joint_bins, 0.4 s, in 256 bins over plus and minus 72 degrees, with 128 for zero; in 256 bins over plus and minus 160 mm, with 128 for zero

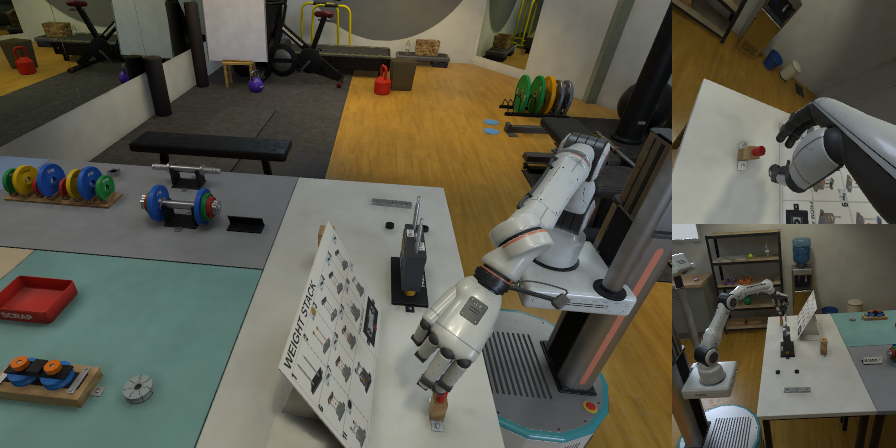R joints -57 36 62 -28 52 -16, 524 639 136, 23 -13 -96, 50 87 0, 45, tips 21 33 177, 34 99 178, 9 99 178, -14 57 94, -31 56 85. Torso joints 408. Base. Camera 690 1161 807, 7 -83 -56, -99 -10 3

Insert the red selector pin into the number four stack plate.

127 129 129 127 127 130 84 128 128 128 128 128 128 128 128 128 128 128 128 128 128 128 128 128 128 128
